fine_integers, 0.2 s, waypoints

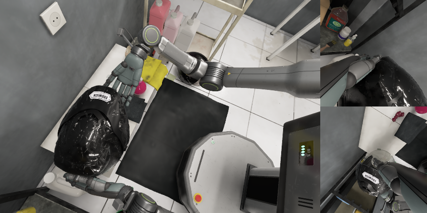R 748 -39 661, 11 97 23, 4 23 -97, 37, tips 66 124 88, 31 167 120, 5 189 113, -21 172 116, -47 146 101. L 701 185 538, 70 -70 -13, -60 -68 42, 44, tips 81 -105 103, 39 -160 125, 7 -172 132, -26 -162 126, -56 -136 110. Camera 542 159 1166, 2 -40 -92, -91 -38 14
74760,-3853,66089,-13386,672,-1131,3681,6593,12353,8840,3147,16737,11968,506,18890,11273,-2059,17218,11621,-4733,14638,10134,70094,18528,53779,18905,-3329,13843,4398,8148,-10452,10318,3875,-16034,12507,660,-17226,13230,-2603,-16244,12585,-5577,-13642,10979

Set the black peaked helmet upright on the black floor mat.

69064,-519,65820,-11910,568,-756,2173,6653,12318,8844,3233,17070,11481,-357,15578,14290,-2053,17232,11606,-4756,14578,10169,64985,19001,53068,18629,-3320,13912,4818,7595,-10110,11081,3870,-16105,12487,659,-17230,13233,-2597,-16172,12575,-4577,-12160,12140
